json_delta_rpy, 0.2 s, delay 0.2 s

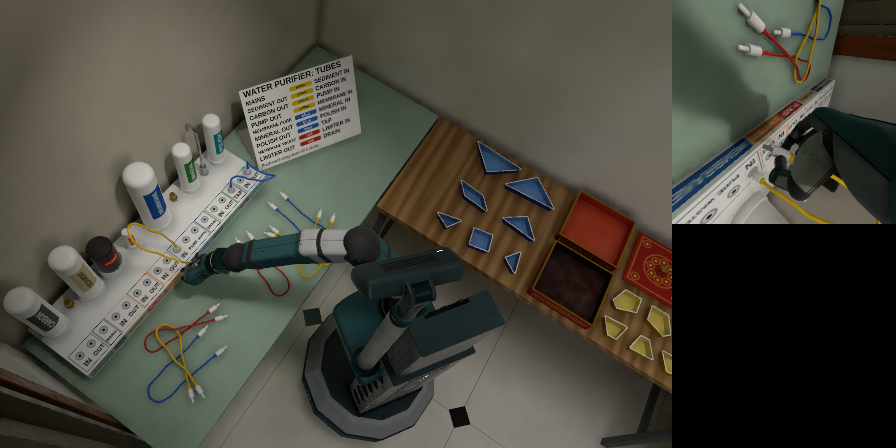R 395 567 104, 79 21 -58, -47 82 -34, 2, tips 18 33 107, 19 57 107, 7 44 63. Base. Camera -260 534 1580, 38 -26 -89, -37 -92 11

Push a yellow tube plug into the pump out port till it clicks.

{"arm": {"position": {"x": -9.3, "y": 17.3, "z": 18.4}, "rotation": {"roll": 4.2, "pitch": -1.1, "yaw": 0.7}, "grip": 0.00}}
